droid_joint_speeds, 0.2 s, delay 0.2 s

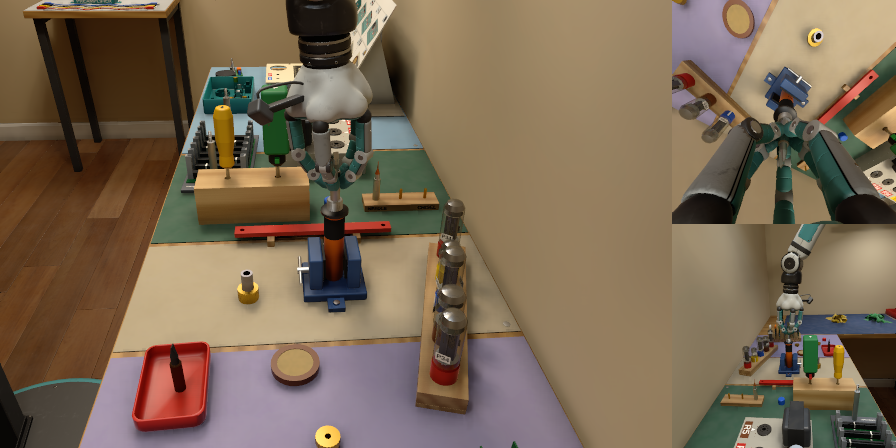R joints 18 46 101 2 27 -84, 590 -163 179, 9 -1 -100, 43 90 3, 7, tips 0 -12 146, 11 -4 147, 7 9 147, -6 9 147, -11 -4 146. Torso joints 869. Base. Camera 450 -775 506, 19 82 -54, 98 -22 2

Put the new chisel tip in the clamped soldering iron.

[0.00, 0.00, 0.00, 0.00, 0.00, 0.00, 0.94, 0.000, -0.006, -0.002, 0.005, 0.000, 0.000, 0.002, 0.006, -0.001, -0.001, 0.006, -0.001, -0.005, 0.000, 0.000, 0.000, 0.000, 0.000, 0.00]
